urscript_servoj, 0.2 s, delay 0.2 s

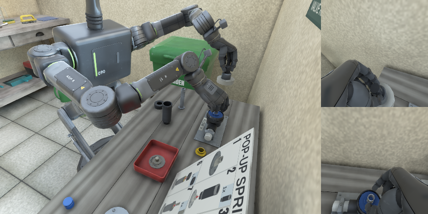R joints 90 3 -73 83 44 -77 89, 578 145 111, 3 41 -91, 100 -8 0, 19, tips 15 24 124, 16 70 125, 7 44 65, -10 42 59, -22 41 53. L joints 135 63 -112 118 67 -88 120, 524 327 195, 34 -20 -92, -50 -87 0, 18, tips 14 -28 124, 21 -61 125, 3 -61 125, -12 -55 122, -28 -56 109. Torso joints 187. Base. Camera 769 -434 511, -52 63 -58, 76 65 2
servoj([1.5632, 0.0589, -1.2827, 1.4514, 0.7716, -1.3463, 1.5587]) # right
rq_move(205) # right
set_thumb([0.015, 0.024, 0.124]) # right
set_index([0.016, 0.070, 0.125]) # right
set_middle([0.007, 0.044, 0.065]) # right
set_ring([-0.010, 0.042, 0.059]) # right
set_little([-0.022, 0.041, 0.053]) # right
servoj([2.3620, 1.0992, -1.9529, 2.0546, 1.1636, -1.5418, 2.0893]) # left
rq_move(208) # left
set_thumb([0.014, -0.028, 0.124]) # left
set_index([0.021, -0.061, 0.125]) # left
set_middle([0.003, -0.061, 0.125]) # left
set_ring([-0.012, -0.055, 0.122]) # left
set_little([-0.028, -0.056, 0.109]) # left
set_torso([0.187])
set_base([0.000, 0.000, 0.0000])

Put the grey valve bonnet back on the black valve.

servoj([1.5813, 0.0556, -1.2657, 1.4497, 0.7873, -1.3651, 1.5493]) # right
rq_move(191) # right
set_thumb([0.015, 0.020, 0.124]) # right
set_index([0.016, 0.073, 0.125]) # right
set_middle([0.007, 0.044, 0.074]) # right
set_ring([-0.010, 0.041, 0.064]) # right
set_little([-0.022, 0.040, 0.058]) # right
rq_move(247) # left
set_thumb([0.015, -0.043, 0.120]) # left
set_index([0.020, -0.050, 0.122]) # left
set_middle([0.004, -0.056, 0.124]) # left
set_ring([-0.012, -0.056, 0.122]) # left
